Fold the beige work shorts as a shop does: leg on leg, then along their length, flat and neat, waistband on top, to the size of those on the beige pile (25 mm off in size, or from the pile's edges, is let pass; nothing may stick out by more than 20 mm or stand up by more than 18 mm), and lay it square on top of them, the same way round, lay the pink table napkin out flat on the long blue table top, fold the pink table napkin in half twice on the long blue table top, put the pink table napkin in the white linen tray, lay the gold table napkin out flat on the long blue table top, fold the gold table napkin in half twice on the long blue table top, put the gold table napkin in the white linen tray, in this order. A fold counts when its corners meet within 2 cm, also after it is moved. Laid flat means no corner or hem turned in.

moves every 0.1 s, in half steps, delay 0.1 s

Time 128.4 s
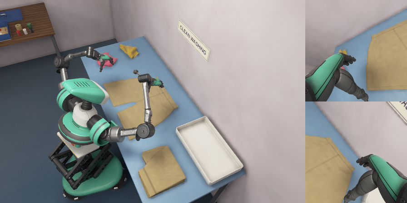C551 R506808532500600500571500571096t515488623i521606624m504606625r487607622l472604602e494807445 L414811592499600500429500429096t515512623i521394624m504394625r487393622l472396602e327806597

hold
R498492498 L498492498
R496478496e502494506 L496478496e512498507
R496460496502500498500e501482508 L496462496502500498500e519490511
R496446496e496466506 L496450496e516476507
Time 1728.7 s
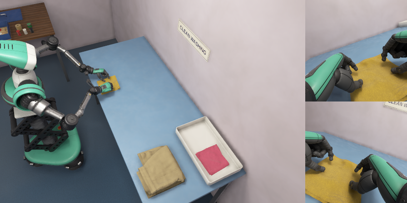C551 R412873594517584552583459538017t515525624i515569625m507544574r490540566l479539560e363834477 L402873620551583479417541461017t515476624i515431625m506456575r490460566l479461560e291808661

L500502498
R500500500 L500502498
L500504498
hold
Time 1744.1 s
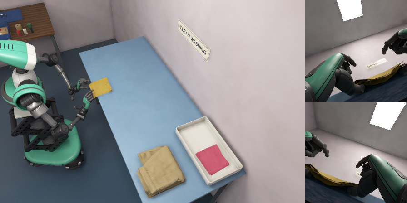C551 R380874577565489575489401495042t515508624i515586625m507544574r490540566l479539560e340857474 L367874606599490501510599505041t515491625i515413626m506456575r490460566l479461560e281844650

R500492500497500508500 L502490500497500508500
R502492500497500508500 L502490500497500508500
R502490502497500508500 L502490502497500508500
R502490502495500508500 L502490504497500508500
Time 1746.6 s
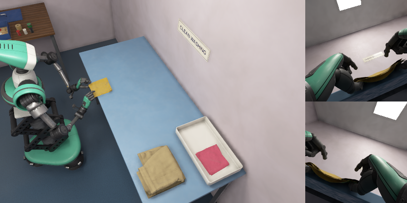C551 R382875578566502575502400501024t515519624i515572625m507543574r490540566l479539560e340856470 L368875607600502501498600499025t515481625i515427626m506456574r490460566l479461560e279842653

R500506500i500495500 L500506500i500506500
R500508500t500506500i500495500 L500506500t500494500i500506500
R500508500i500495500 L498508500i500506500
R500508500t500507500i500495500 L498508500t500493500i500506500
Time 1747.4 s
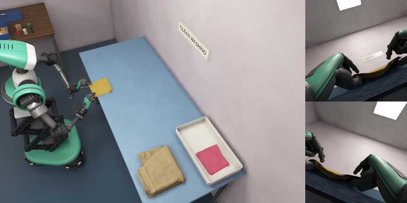C551 R382878578566502575502400501004t515532625i516559626m507543574r490540566l479539560e339857472 L368878607600502501498600499004t515468625i516441626m506456575r490460566l479461560e279844651

Rt500510497i501490497m500500498r500500498l500500498 Lt501493498i501509497m500500498r500500498l500500498
Rt500502500i500499500m499500500r500500501l501500500 L500500500t500498500i500503500m500501500r500500499l499500500
Rt500502501i500499501r500500501 Lt499497501i500502501
Ri500499501m500500501l500500501 Lt499498501i500502501m500500501r500500501l500500501
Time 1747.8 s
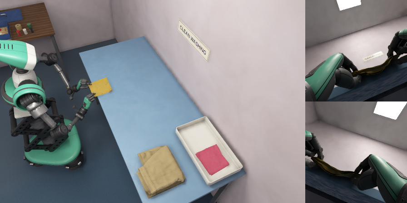C551 R382878578566502575502400501000t515537624i516555625m506543573r490540566l479539559e339857472 L368879607600502501498600499000t516464624i516446625m506457574r490460565l478461559e279844651

Rt500504500i500497500 Lt500495500i501505499
Rt499505500i500495500 Lt500494499i501506498
Rt500506500 Lt500493499i501506498
Rt500507500i501494499 Lt500491498i501507498
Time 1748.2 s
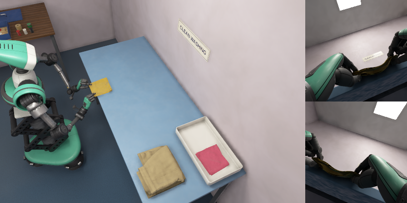C551 R382878578566502575502400501000t515538625i516555626m506543574r490540566l478539560e339857472 L368879607600502501498600499000t515462625i516447626m506456574r490460566l478461560e279844651

Rt500508499i501493498 Lt502479492i504520492m500500497r500500498l501499498
Rt501512496i502489496r500500499l500500499 Lt504467484i507533483r500500497
Rt502525489i504475489m500500497r500500497l501500497 Lt505463480i508537479m500500497l501500497
Rt504539481i508462479 Lm500500497r500500497l501500498
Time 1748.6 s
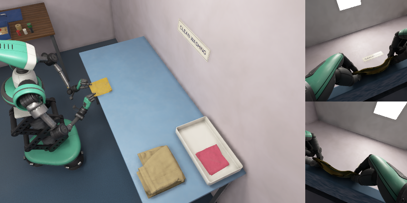C551 R382878578566502575502400501000t515540626i516555626m506543574r490540566l478539559e339857472 L368878607600502501498600499000t515461625i516447626m506456572r490460564l479460558e279844651

Rt504541480i508461477m500500497r500500497 Lm500500497r500500497l500500498
Ri507461477m500500497r500500497l501500497 Lm500500497r500500497l500500498
Rm500500497r500500497 Lm500500497r500500497l500500498
Rm500500497r500500497 Lm500500497l500499498
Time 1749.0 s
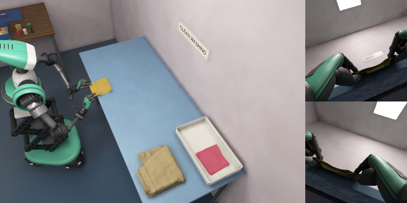C551 R382878578566502575502400501000t513541626i516554626m506544570r490540562l479539556e339857472 L368878607600502501498600499000t515461625i516447626m506456568r490460561l479460555e279844651

Rm500500497r500500497l500500498 Lm500500497r500499497l500499498
Rm500500497l500500498 Lm500500497l500499498
Rm500500497r500501497l500501498 Ll500499498
Rm500500497 Lm500499498r500499498
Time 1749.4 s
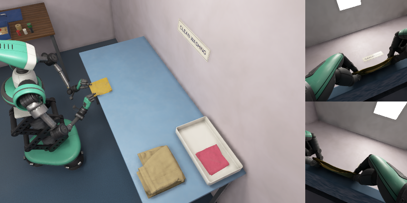C551 R382878578566502575502400501000t513541626i516554626m506544566r491540559l479539553e339857472 L368878607600502501498600499000t515461625i516447626m506456565r490459558l478459552e279844651

Rm500501498l500501499 Ll500499499
Rm500501498r499501499l500501499 Lr499499499
Rm500501499 Lr499498499
Rr499501499l500501499
R500498500498500502500r500502499 L500498500498500502500
R500496500496500506500 L500496500498500506500
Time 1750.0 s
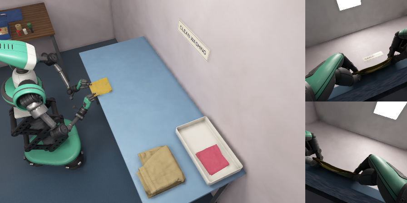C551 R382878578566502575502400501000t513541626i516554626m506545563r490542556l478541551e339857472 L368879607600503501497600499000t515461625i516447626m506455563r490457556l478458551e279844651

R500494498497500510500 L500492500497500510500
R500490500495500512500 L500490500495500512500
R502486500493500516500 L502486500491500517500e493478518
R502482502491500521500 L504482502489500519500
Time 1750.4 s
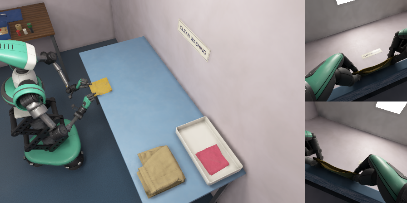C551 R382877578566510575510401504000t513541626i516554626m506545563r490543556l478542551e339856469 L368877607599510501490599495000t515461625i516447626m506455563r490457556l478458551e277842653

R504478500489500521500 L504478502489500521500
R504476502489498521500 L504476504491500523500
R506474502489498521500 L506472504491500523500
R506474502489500523500 L506474504489500521500
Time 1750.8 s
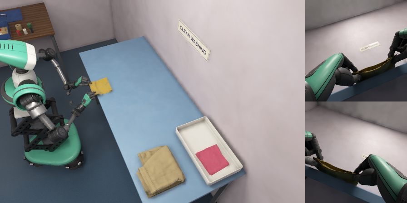C551 R383873578562525574525404512000t513542626i517554626m506545563r490543556l478542551e340852463 L369873608597526500474596488000t515461625i516447626m506455563r490457556l478458551e275836658

R506474502489500523500 L506474504489500521500
R506474504489500521500 L506474504489500521500
R508472503489500521500 L510472505489500521500
R510472505489500521500 L512472505491500523500
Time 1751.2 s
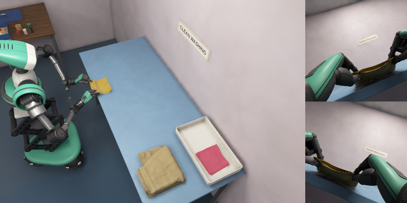C551 R384869579557541571540410519000t513542625i517555626m506545563r490543556l478542551e340848459 L370869608591541497460590481000t515461625i516447626m506455563r490457556l478458551e271831662

R512470507489500523500 L514468507491500523500e493466516
R516470507491500523500 L514470507489500523500e495466514
R518468507491500523500 L517468509489500521500e497468512
R519466509489500521500 L519466511489500521500
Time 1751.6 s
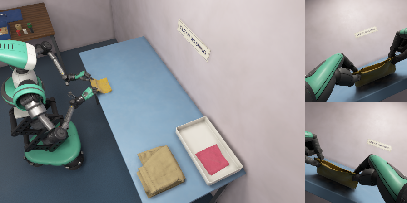C551 R386864580550553568552418524000t513542625i517555626m506545563r490543556l478542551e343845457 L373864609585553494447581476000t515461625i516447626m506455563r490457556l478458551e269824665

R521466509489500521500 L521466511489500523500
R521466509489500523500 L521466511489498523500
R521468509489500523500 L519466511489498523500
R519468509489500523500 L519466509489500521500
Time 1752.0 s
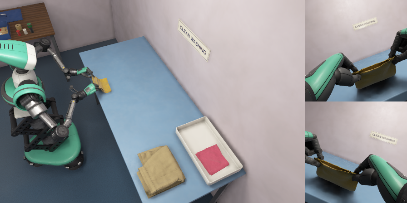C551 R390856582540566564566431531000t513542625i517555627m506545563r490543556l478542551e348840458 L377857611574567490434568469000t515461625i516447626m506455563r490457556l478458551e269818667

R519468509489500523500 L521466509491500521500
R521466509489500523500 L521464511491500521500
R521466511489500521500e535462518 L521466511489500523500e512456503
R521466511489500521500 L523466511489500521500
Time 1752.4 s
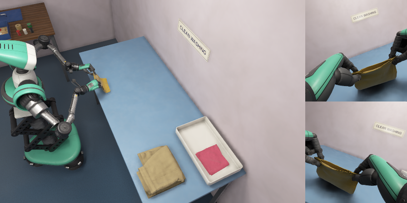C551 R394851583530575559575443535000t513542625i517555627m506545563r490543556l478542551e355834461 L380851613564575485426557466000t515461625i516447626m506455563r490457556l478458551e270811669

R523466511489500521500 L523464511491500521500
R523466511491500521500 L523466511491500521500
R523464511491500521500 L523464511489500521500
R521464511489500521500 L521464511489500521500
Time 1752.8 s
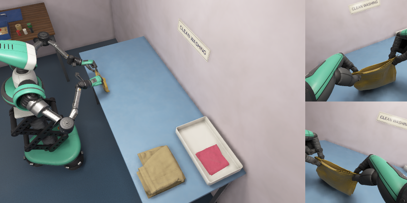C551 R399843586517583553583459538000t513542625i517555627m506545563r490543556l478542551e362827466 L385843615551583479417541462000t515461625i516447626m506455563r490457556l478458551e273802669

R521464511489500521500 L521464511491500521500
R521466509489500521500 L521466511491500521500
R519464509491500521500 L519464509489500521500
R516462507491500519500 L516464507491500519500e517462491
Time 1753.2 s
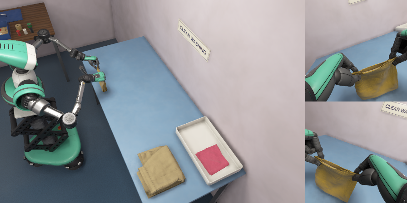C551 R403836587504589546588475541000t513542625i517555627m506545563r490543556l478542551e366822472 L389836617538588473412526460000t515461625i516447626m506455563r490457556l478458551e277795667

R516462507493500514500 L514462507493498516500
R514462507493500512500 L514462507493498514500
R514462507493500512500 L514462507493500512500
R514462507493500514500 L514462507495500512500
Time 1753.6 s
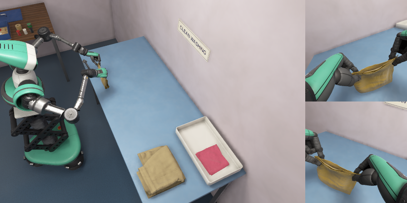C551 R406829589494591542590487542000t513542625i517555627m506545563r490543556l478542551e370817478 L392828618528591468410513458000t515461625i516447626m506455563r490457556l478458551e281789665

R510464505495500512500 L512464505495500514500
R508466503495500510500e509474521 L508466503495500512500
R506472502497500510500e507476518 L506472502495500510500
R504478502497500508500 L504480502496500506500
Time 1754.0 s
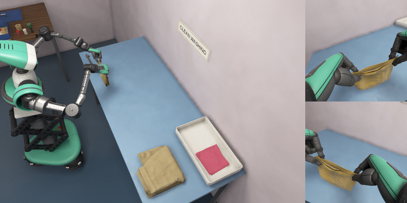C551 R408821590485591538591497542000t513542625i517555627m506545563r490543556l478542551e372812484 L394821619519592465409503458000t515461625i516447626m506455563r490457556l478458551e285785663

R502488502 L502488502498500504500
hold
R500498500 L500498500
hold
